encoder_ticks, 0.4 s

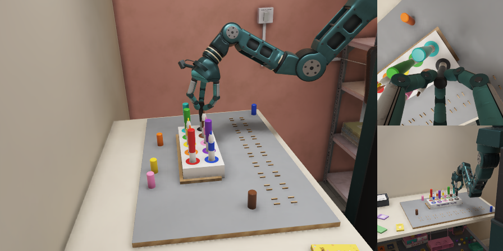R joints 29 31 89 22 -77 146, 573 -223 146, 15 -8 -99, -98 -13 -13, 13, tips 0 -14 151, 14 8 151, -13 7 150. Torso joints 702. Camera 947 638 498, -32 -85 -41, -93 38 -6
2373,2399,3062,2304,1168,3705,13,0,-14,151,14,8,151,-13,7,150,702

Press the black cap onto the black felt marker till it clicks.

2373,2405,3072,2301,1140,3715,11,0,8,138,-15,-9,130,15,-8,130,701
